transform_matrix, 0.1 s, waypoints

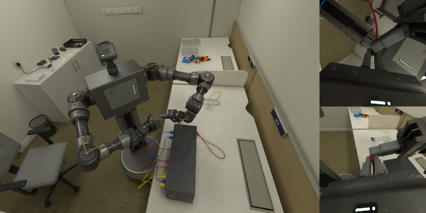R 306 156 315, -42 82 -40, 76 55 34, 11. L 297 178 321, -75 -56 -35, -7 -45 89, 11. Base. Camera 925 -137 1127, -63 31 -71, 52 85 -9
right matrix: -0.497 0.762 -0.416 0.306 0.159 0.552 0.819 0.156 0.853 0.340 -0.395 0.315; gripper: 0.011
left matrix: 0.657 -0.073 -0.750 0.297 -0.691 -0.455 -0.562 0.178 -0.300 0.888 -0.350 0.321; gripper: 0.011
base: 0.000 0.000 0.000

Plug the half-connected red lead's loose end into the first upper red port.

right matrix: -0.497 0.764 -0.411 0.306 0.162 0.547 0.821 0.155 0.853 0.341 -0.395 0.316; gripper: 0.000
left matrix: 0.659 -0.071 -0.749 0.298 -0.690 -0.453 -0.564 0.178 -0.299 0.888 -0.348 0.322; gripper: 0.027
base: 0.000 0.000 0.001
